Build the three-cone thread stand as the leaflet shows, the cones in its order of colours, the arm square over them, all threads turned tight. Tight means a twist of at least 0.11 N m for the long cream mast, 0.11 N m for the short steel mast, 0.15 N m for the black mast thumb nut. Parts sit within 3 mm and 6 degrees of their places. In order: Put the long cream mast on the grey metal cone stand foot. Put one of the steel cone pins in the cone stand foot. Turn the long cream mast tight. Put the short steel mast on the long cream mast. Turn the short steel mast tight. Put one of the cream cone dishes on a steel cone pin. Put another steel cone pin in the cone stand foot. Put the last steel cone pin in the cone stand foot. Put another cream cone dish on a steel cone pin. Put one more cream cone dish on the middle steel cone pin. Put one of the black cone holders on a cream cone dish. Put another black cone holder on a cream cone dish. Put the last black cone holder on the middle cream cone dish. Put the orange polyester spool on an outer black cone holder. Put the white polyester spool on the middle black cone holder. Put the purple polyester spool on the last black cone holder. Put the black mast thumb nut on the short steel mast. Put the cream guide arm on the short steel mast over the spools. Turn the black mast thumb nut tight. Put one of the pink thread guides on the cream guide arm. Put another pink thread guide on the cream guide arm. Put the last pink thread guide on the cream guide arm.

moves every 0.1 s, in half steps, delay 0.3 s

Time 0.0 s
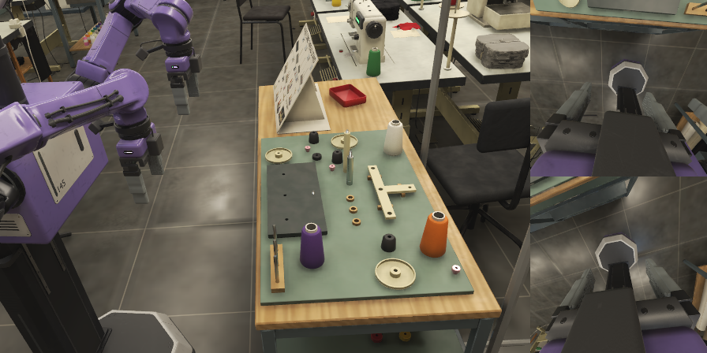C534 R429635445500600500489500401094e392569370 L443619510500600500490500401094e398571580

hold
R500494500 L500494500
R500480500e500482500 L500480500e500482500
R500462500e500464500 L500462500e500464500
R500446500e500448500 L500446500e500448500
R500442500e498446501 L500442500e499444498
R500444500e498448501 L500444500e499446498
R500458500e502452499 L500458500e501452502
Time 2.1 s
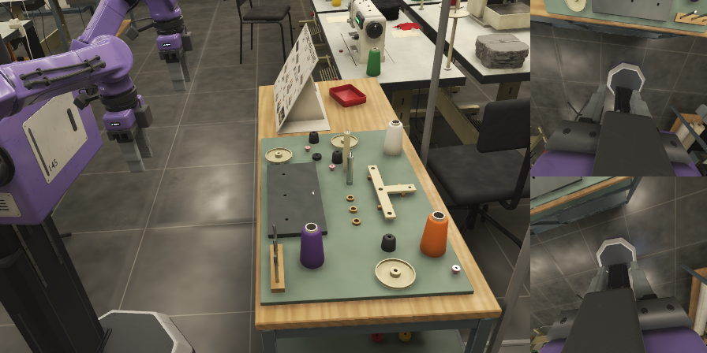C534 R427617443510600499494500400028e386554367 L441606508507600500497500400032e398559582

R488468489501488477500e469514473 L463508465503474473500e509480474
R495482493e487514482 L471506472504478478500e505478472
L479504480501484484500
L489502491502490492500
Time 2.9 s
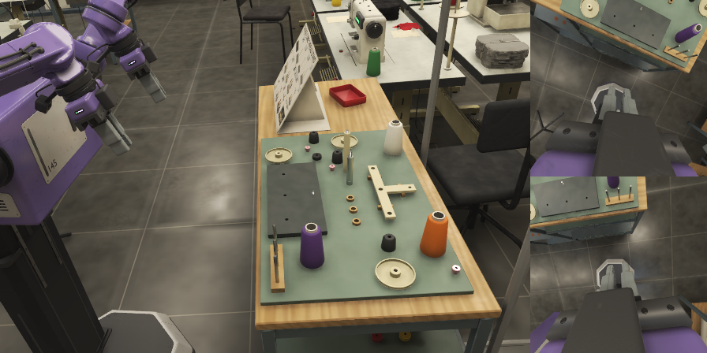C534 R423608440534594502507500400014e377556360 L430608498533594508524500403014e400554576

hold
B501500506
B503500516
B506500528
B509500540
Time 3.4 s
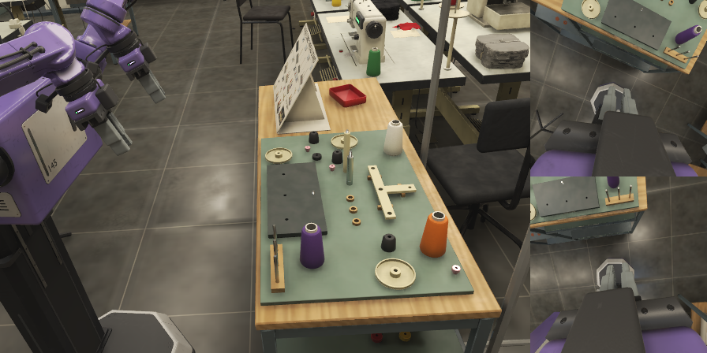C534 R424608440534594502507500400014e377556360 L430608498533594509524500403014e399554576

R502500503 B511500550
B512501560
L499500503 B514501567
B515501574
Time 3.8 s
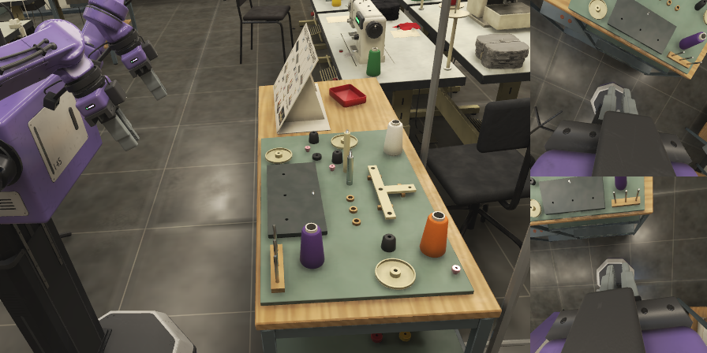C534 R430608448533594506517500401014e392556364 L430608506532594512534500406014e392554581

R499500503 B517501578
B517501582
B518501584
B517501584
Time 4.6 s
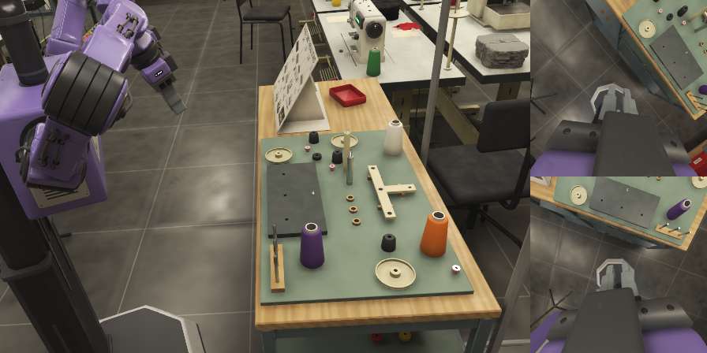C534 R445608487528594519555500417014e447555397 L421608540525594524569500428014e353554593

B512501558
B510501548
B508501537
R501500497 B505501525
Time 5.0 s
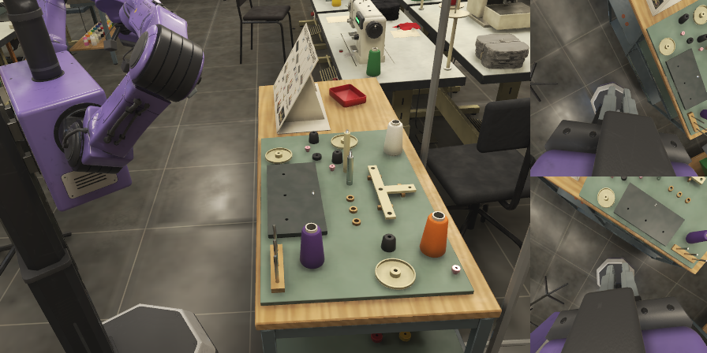C534 R446608507524594524571500430014e466555418 L413608554519594528582500443014e336554593

B503500514
R502500496 L502500496 B502500502
B505500489
B511500474
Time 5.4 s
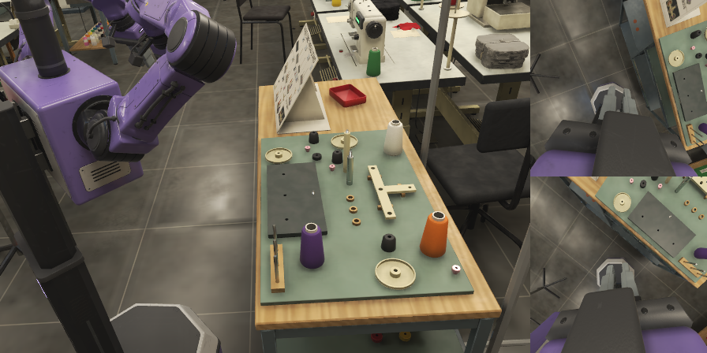C534 R445608517521594526578500437014e473556428 L407608561516594530587500452014e329554591

R502500499 L506500501 B518500460
R506502501500500500500 B523499449
B527499438
B531498430
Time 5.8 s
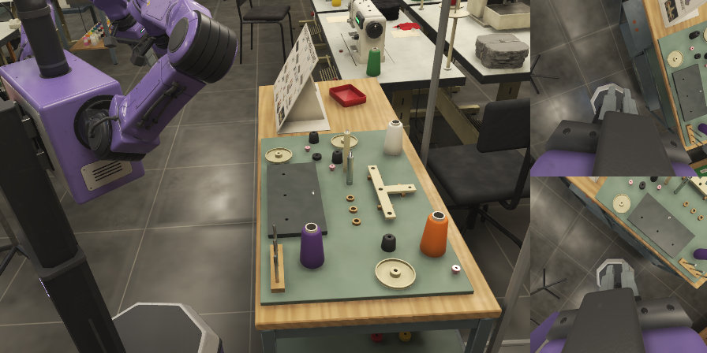C534 R450607514523594525574500433014e473556424 L414607560518594529585500447014e339554596

B534498424
R501500497 B536498420
L502500499 B537497418
L502500499 B537497417
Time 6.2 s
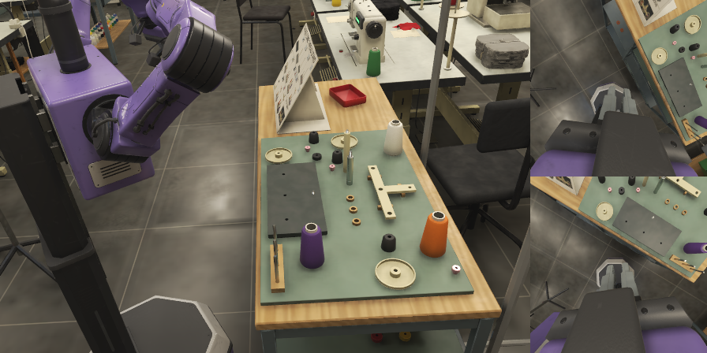C534 R463608507527594521562500422014e470556412 L436608558523594526575500434014e371554606

B536497421
B533498428
B530498435
B525498443
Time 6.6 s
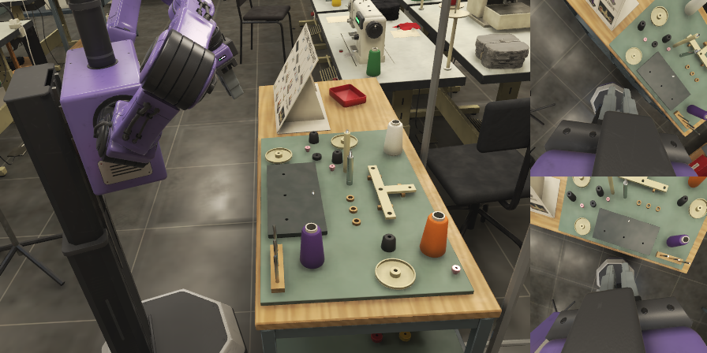C534 R479608493531594514542500409014e464556399 L464608549528594520558500418014e412554611

B521499454
B515499467
B509499481
R497498502 L495498503
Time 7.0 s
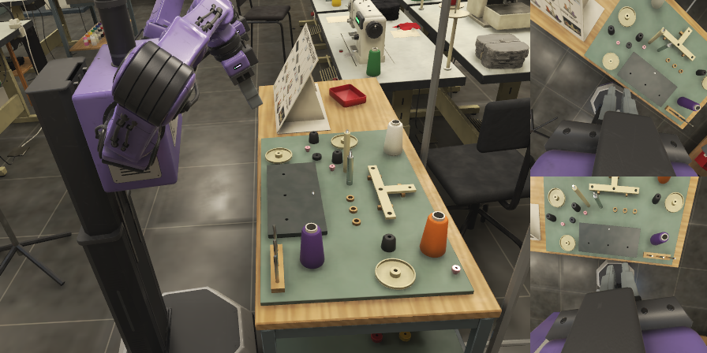C534 R489608479533594509525500403014e457556391 L484608537531594515542500409014e442554608

R495498503
hold
hold
hold
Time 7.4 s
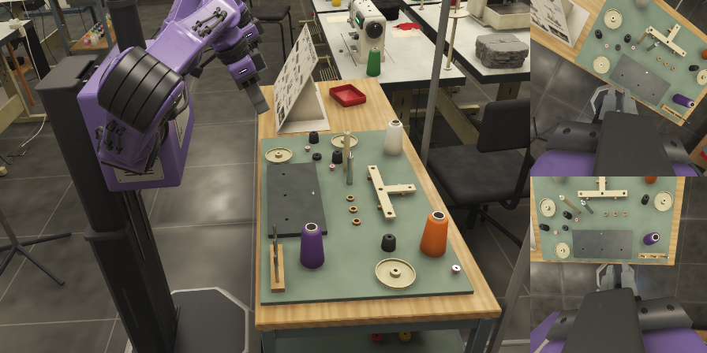C534 R491608475533594507521500402014e456556389 L489608533531594513537500407014e448554607

hold
hold
L498500501
hold
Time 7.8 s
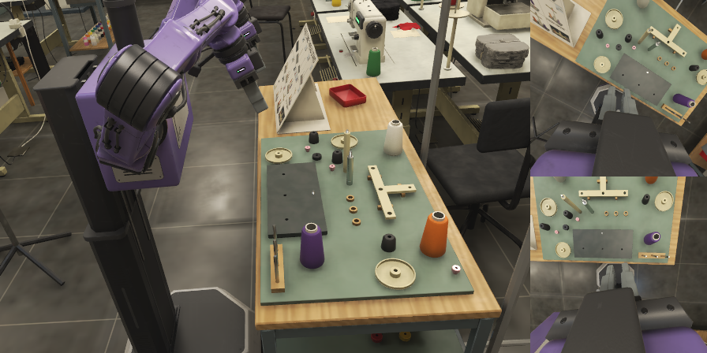C534 R491608475533594507521500402014e456556389 L489607533532594513538500407014e448554607

hold
hold
R507516485499504503500 L516512499499498503503 B500500500
R513534469499508506504 L533526499499498506510
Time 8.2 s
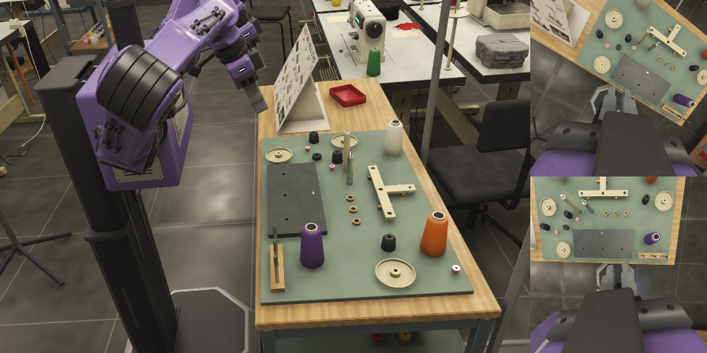C534 R491608475533594507521500402014e456556389 L489607534532594513538500407014e448554607

R522560448498514511500 L560548500497496509500
R531578432499516513503 L579562499494494512506
R533590421499520516500 L593572497493492515500
R528594417499522516500 L595574497493492515507
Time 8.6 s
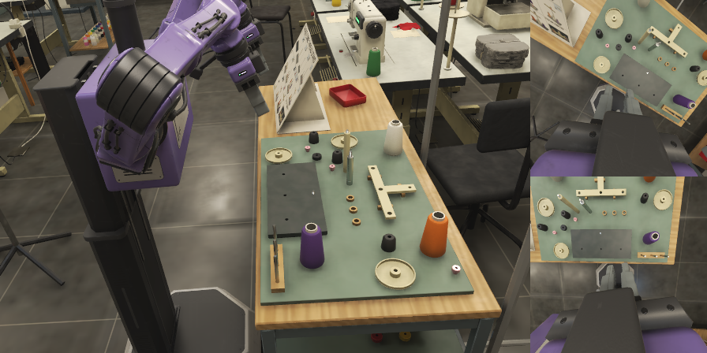C534 R492611472532595506518500402018e456559386 L492610534530595513538501408024e451555606

R521596415497522517500 L597576499493494515500
R513596413499522516505 L595576500492494513505
R506596413499522516500 L597576499492494513500
R500596412499522516500 L597574499492492513500
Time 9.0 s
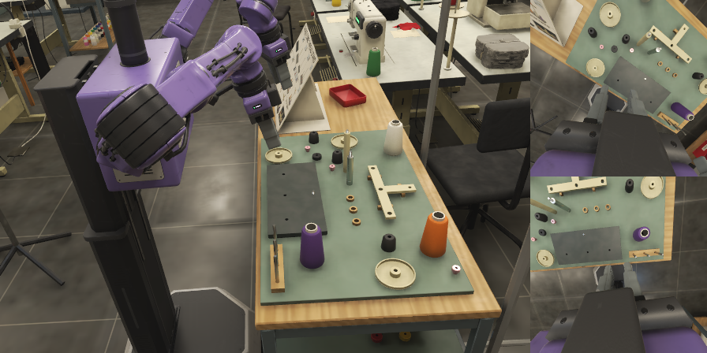C534 R498627459523597502506501400021e455570378 L508623533520597510543501410037e463560602

R493596412500522517500 L598574498492492513500
R487596411501522516500 L597574499492492513500
R481594413501522516500 L595574497492494513500
R476588417500520514500 L591570498491494511500
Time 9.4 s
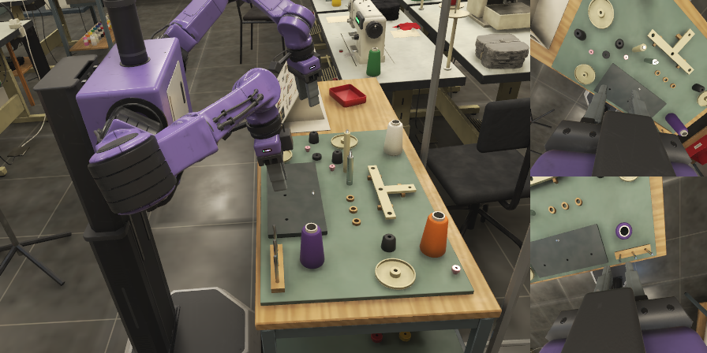C534 R499644443513599499493500400026e450584370 L525636533511599506546501411042e474567597

R478572433501518512500 L575558496494494509500
R482554449501514509500 L555542498495496506500
R490530471 L530522498497498502500
L513508501
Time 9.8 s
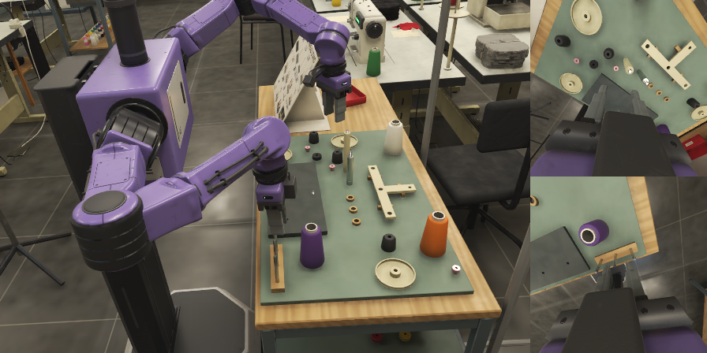C534 R495661428503600500480501402026e438603364 L542649533502600502550501413042e484577589

hold
hold
hold
R500500500
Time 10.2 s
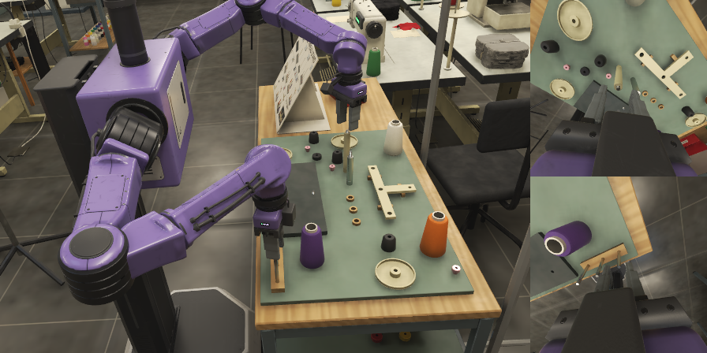C534 R494666423500600501475501403026e434610364 L547654533500600500551500414042e486579586

hold
R500508500 L500510500
R500524500 L500528500
R500544500 L500552500
R500562500 L500570500
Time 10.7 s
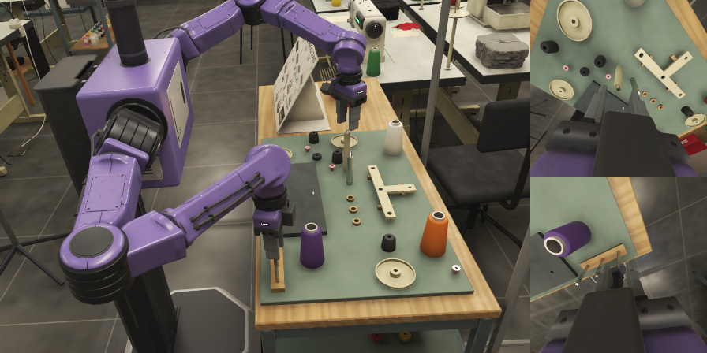C534 R494666423500600500475500403026e434609364 L547653533500600500551500414042e486579586

R500568500 L500578500
R498566501 L500576500
R499552503 L500562500
R500536500 L498544501
